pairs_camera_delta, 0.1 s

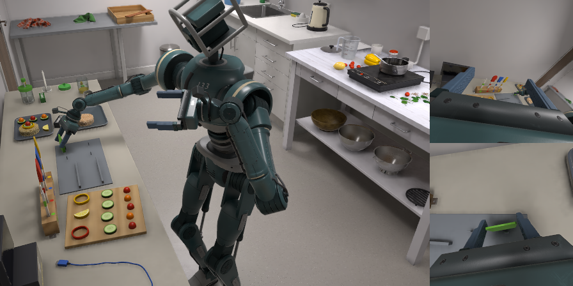R -741 -5 1849, -50 86 11, -57 -42 71, 63. L -162 -94 1076, -99 -2 17, 13 -76 64, 110. Base. Camera 1804, 0 -86 -51

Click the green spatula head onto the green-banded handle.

R: position x=-3 y=+12 z=+5 rotation rx=+0.1 ry=-0.1 rz=+0.2 | L: position x=+0 y=+0 z=+0 | base forward=+0 left=+0 turn_left=+0.0
